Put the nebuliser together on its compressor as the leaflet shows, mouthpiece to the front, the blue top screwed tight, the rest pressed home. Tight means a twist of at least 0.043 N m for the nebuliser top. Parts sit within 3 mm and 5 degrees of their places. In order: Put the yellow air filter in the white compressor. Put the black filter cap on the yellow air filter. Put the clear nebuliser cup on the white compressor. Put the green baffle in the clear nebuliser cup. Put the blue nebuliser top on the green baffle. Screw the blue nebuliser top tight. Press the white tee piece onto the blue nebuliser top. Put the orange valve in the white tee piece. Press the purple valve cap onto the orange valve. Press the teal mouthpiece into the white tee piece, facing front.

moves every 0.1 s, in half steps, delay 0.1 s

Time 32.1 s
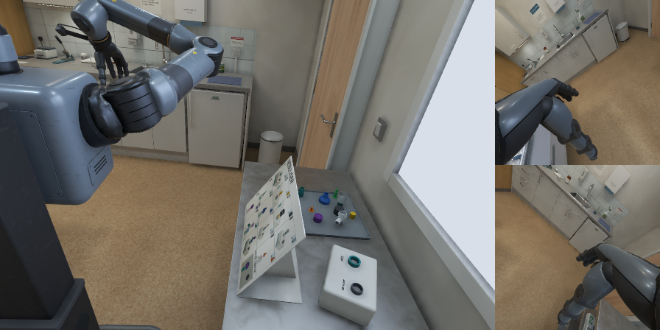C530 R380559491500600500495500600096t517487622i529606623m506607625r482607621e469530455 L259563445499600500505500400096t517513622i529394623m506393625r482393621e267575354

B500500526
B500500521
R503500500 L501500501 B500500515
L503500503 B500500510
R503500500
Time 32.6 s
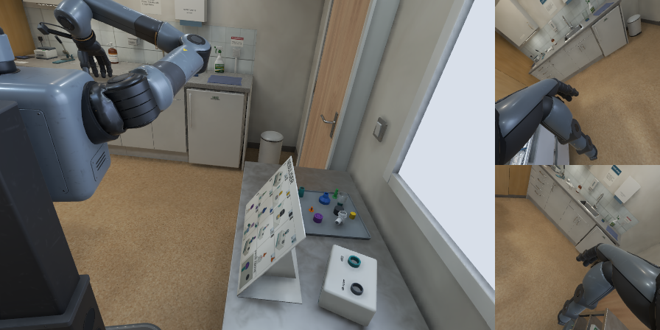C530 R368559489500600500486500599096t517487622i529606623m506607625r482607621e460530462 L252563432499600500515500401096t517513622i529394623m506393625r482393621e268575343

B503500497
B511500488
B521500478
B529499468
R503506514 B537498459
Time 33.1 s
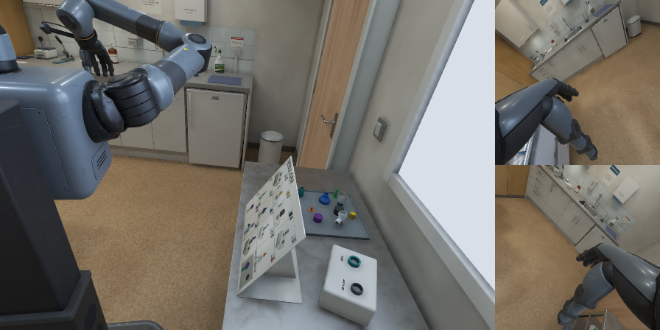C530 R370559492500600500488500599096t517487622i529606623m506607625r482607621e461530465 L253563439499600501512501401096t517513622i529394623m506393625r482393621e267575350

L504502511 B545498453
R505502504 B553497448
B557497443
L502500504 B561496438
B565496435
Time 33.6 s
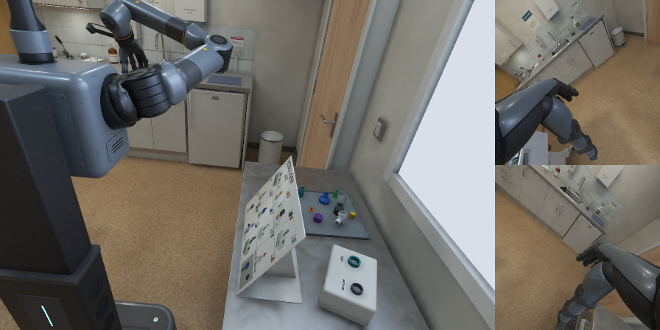C530 R394559521500600500507500600096t517487622i529606623m506607625r482607621e478530475 L268563490499600500493500400096t517513622i529394623m506393625r482393621e265575399

B567496432
L505498503 B567496432
R505500498 B567495431
B565496434
B562496439
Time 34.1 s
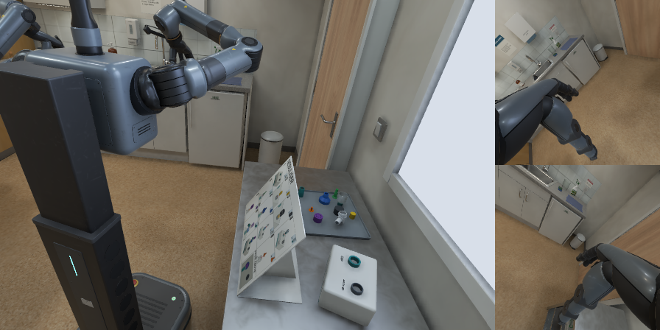C530 R434560551499600500533501594096t517487622i529606623m506607625r482607621e503530484 L305563555500600500467500406096t517513622i529394623m506393625r482393621e277575468

B558496443
B552497446
B546497455
R497496494 B540498462
L496498494 B532498469
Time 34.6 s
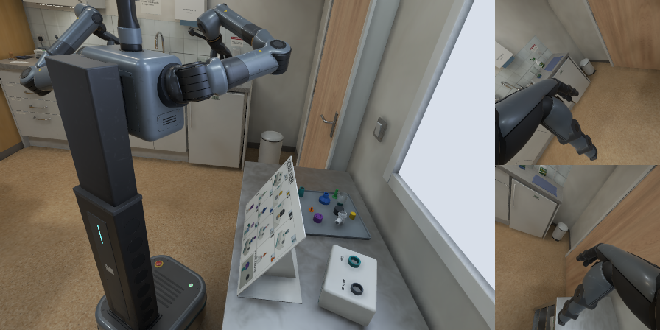C530 R473560567499600500553501585096t517487622i529606623m506607625r482607621e525530487 L348563599499600500447500415096t517513622i529394623m506393625r482393621e301575520

L494498494 B523499478
B513499488
R492496496 L492498492
hold
hold
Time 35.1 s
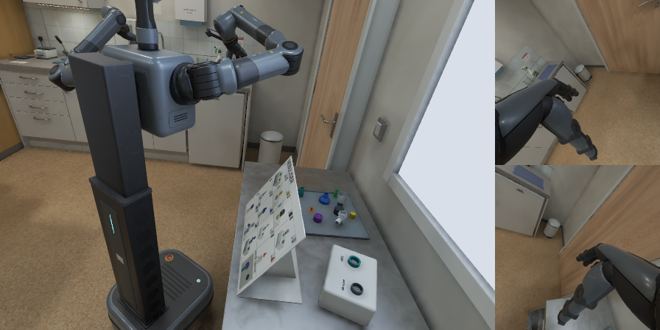C530 R487560572499600500559501581096t517487622i529606623m506607625r482607621e533530488 L364563612499600500441500419096t517513622i529394623m506393625r482393621e312575536

hold
hold
hold
hold
hold
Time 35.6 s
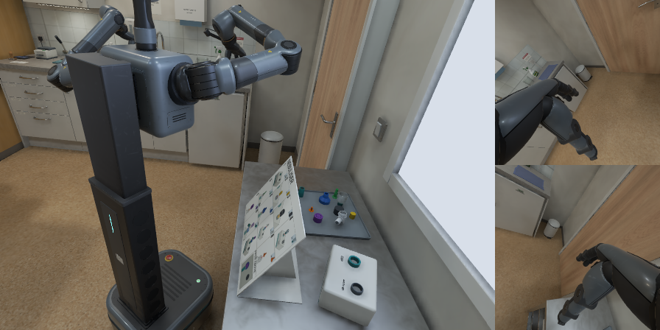C530 R486560571499600500559500581096t517487622i529606623m506607625r482607621e533530488 L364563612499600500441500419096t517513622i529394623m506393625r482393621e312575536

hold
hold
E498500
E486499
E464498
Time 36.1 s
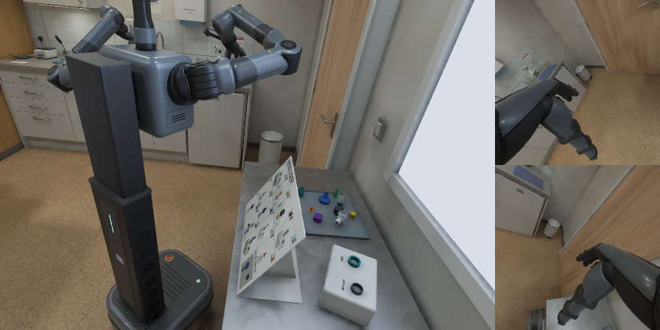C530 R486559571499600500559500581096t517487622i529606623m506607625r482607621e533530487 L363563611499600501441500419096t517513622i529394623m506393625r482393621e312575536

E436497
E408496
E382495
E362494
E346494
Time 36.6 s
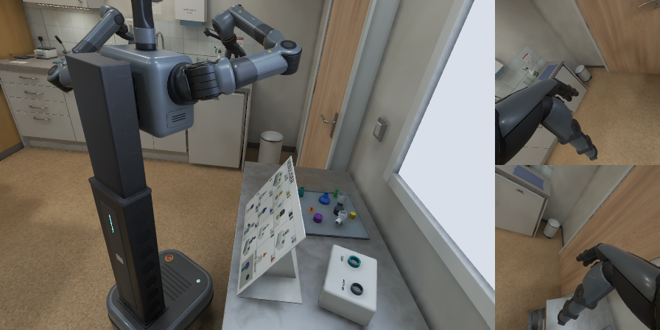C530 R486559571499600500559500581096t517487622i529606623m506607625r482607621e533530487 L363563611500600501441500419096t517513622i529394623m506393625r482393621e312575536

E336493
E333493
E337493
E348494
E364494
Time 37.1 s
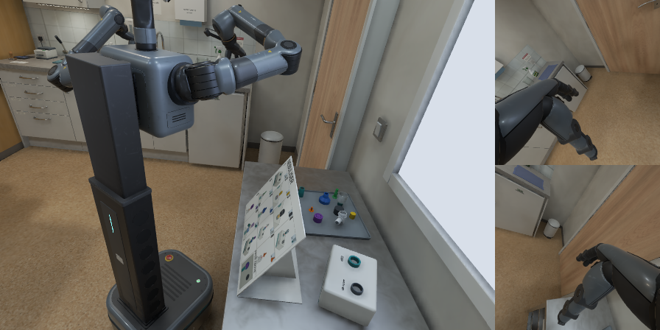C530 R486559571499600500559500581096t517487622i529606623m506607625r482607621e533530488 L363563611499600501441500419096t517513622i529394623m506393625r482393621e312575536

E387495
E413496
E443498
hold
hold
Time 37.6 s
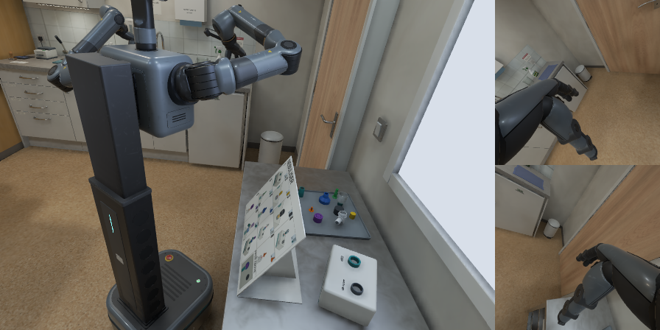C530 R486559571499600500559500581096t517487622i529606623m506607625r482607621e533530488 L363563611499600501441500419096t517513622i529394623m506393625r482393621e312575536

hold
hold
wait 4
Rr501492501
Rr503463497
Rr505438472
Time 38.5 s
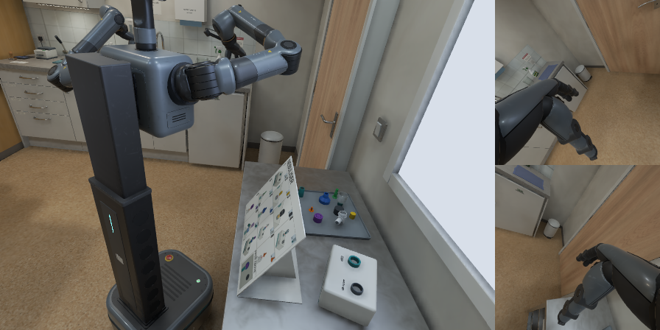C530 R486559571499600500559500581096t517487622i529606623m506607625r483601622e533530488 L363563611499600501441500419096t517513622i529394623m506393625r482393621e312575536

Rr504447451
Rr502473455
Rr500494476
hold
Rr500500494
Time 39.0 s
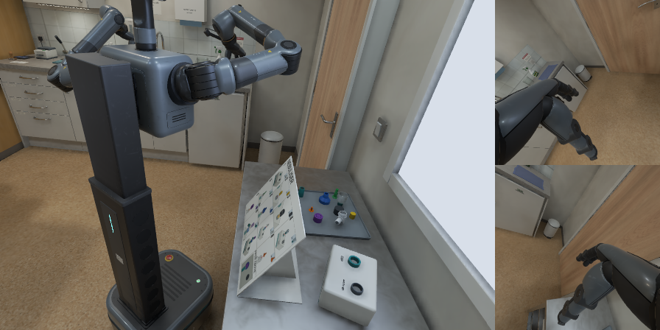C530 R486559571499600500559500581096t517487622i529606623m506607625r487540572e533530487 L363563611499600501441500419096t517513622i529394623m506393625r482393621e312575536

R513506494t500505502i499495501m500494500
R536516483t500511502i499489501m500489500
R560528473t500511502i499489501m500488500
R579540464t500510500i499488500m500488500
R590550460t500510500i499488500m500488500
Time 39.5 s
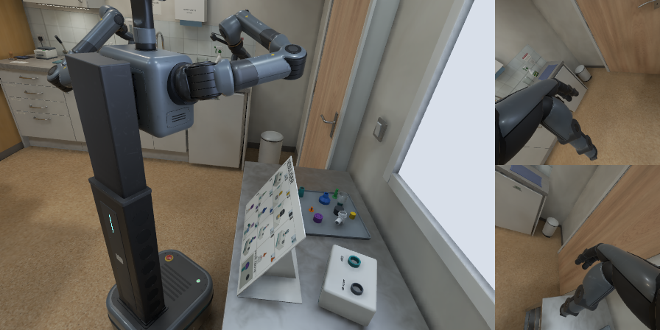C530 R495564567499600500559500581081t517498624i528594625m506595625r487540567e536532480 L363563612500600500441500419096t517513622i529394623m506393625r482393621e312575536

R590552460t500510500i499489500m500488500
R586552460t500512500i499489500m500488500
R585552458t500511500i499489500m500488500
R584554456t500509500i499494500m500490500
R584554454t500509500i499495500m500495500
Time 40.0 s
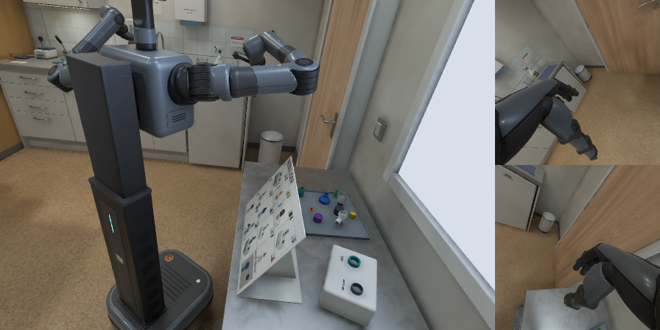C530 R520579555499600500559500581046t517514624i526576625m506577625r487540567e542538456 L363563611500600500441500419096t517513622i529394623m506393625r482393621e312575536

R583554452t500503499i500496499m500498499
R583554452t501521495i499486497m500489496r500500498
R582554450500504500500t500502500i500499500m500499500r500500501
R580554449500510500500t501512498i500495499m500495499r500500499
R579556447500516500500t499492502i501506501m500505502r500500501
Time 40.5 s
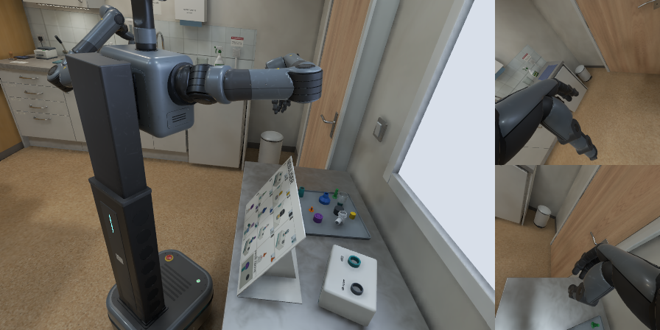C530 R543594542499600500561500579024t517527622i525568624m506569623r487540566e539538435 L363563611500600501441500419096t517513622i529394623m506393625r482393621e312575536

R579556447500518500500
R578554445499518498500
R578554443499520498500
R575554442500520500500
R575554440500518500500
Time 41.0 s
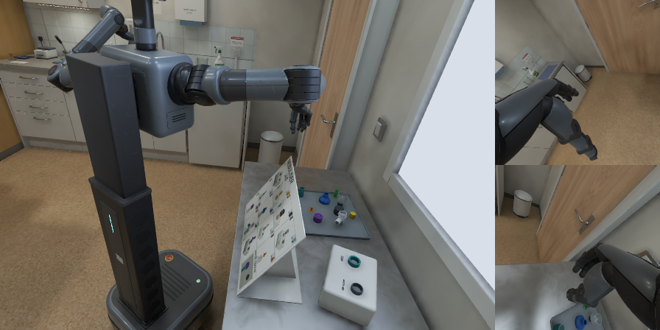C530 R564609527499600500574500567034t516522624i526572624m506572624r487540567e536537425 L363563611500600501441500419096t517513622i529394623m506393625r482393621e312575536

R574554438500518500500
R572556439499518498500
R571554437499520498500
R571554435500520500500
R569554436500518500500
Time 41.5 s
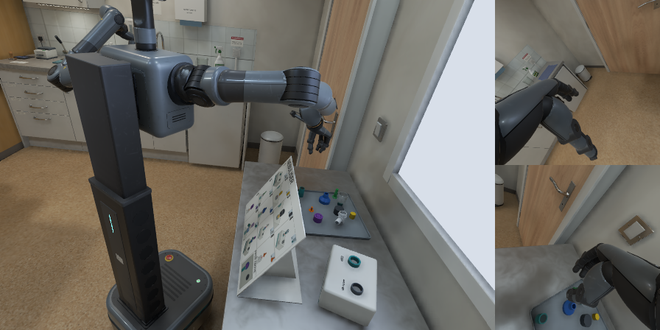C530 R584624510499600500585500553034t516521624i526572624m506572624r487540567e534538422 L363563611500600501441500419096t517513622i529394623m506393625r482393621e312575536

R569554436499518498500
R567554432499520498500
R566554433500520500500
R565554431500518500500
R562554430499518498500e509528514
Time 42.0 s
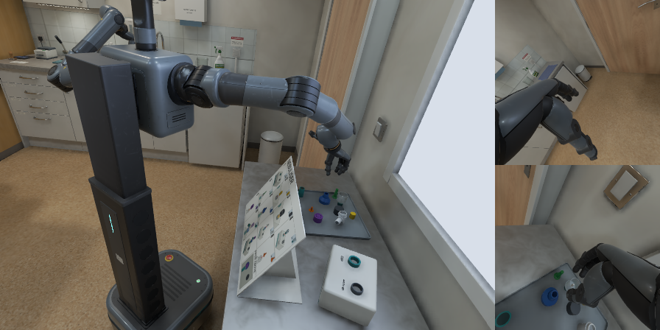C530 R603640492499600500593501537034t516521624i526572624m506572624r487540567e535544422 L363563611500600501441500419096t517513622i529394623m506393625r482393621e312575536

R560554428499520498500
R560554428499520498500
R555558428499522498500
R551556434499522498500
R539550448500518500500
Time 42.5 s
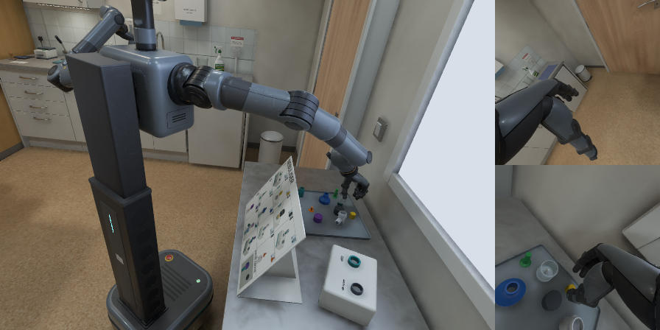C530 R619655472500600500598500518034t516521624i526572624m506572624r487540567e537554425 L363563611500600501441500419096t517513622i529394623m506393625r482393621e312575536

R522538471500512500500
R507524489499506498500
R501512497
R502504499
hold
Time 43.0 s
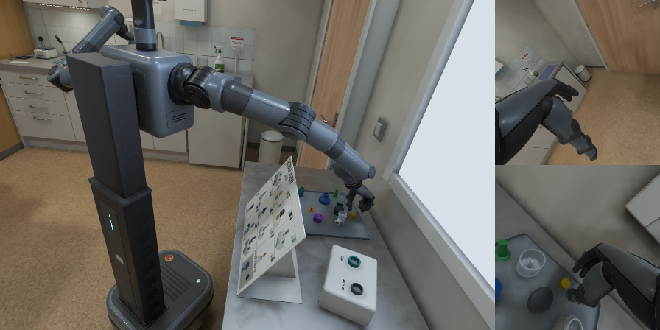C530 R624663466500600500599500510034t516521624i526572624m506572624r487540567e537563429 L363563611499600501441500419096t517513622i529394623m506393625r482393621e312575536

hold
hold
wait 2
R500516506
R502532512t500504500i500498500m500498500
R502538512t500507500i500496500m500495500
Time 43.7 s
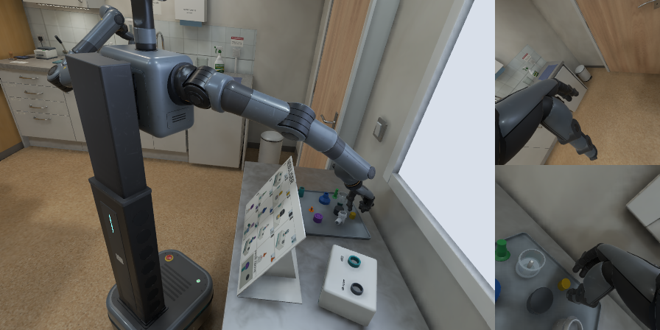C530 R624664466500600500599500510034t516521624i526572624m506572624r487540567e537565430 L363563611500600501441500419096t517513622i529394623m506393625r482393621e312575536

R502534506
R500522500t500505500i500496500m500495500
Rt500504500i500496500m500495500
Rt500504500m500495500
Rt500505500i500496500m500495500
